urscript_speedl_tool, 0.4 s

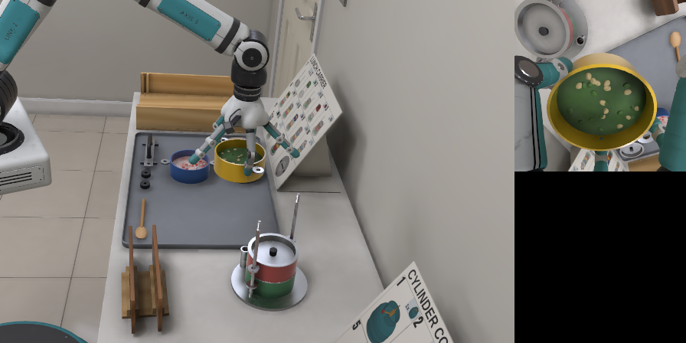R 31 719 1206, -1 100 0, -28 -1 96, 110, tips 0 -60 147, 118 -38 124, 37 53 148, -36 52 148, -117 -38 125. Base. Camera 997, 5 53 85, 100 -9 0

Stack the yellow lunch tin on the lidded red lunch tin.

speedl(in_tool([-0.050, -0.081, -0.047, -0.01, -0.02, 0.70]), a=5)
rq_move(103)
set_thumb([0.000, 0.000, 0.000])
set_index([0.000, 0.000, 0.000])
set_middle([0.000, 0.000, 0.000])
set_ring([0.000, 0.000, 0.000])
set_little([0.000, 0.000, 0.000])
set_base([0.000, 0.000, 0.000])
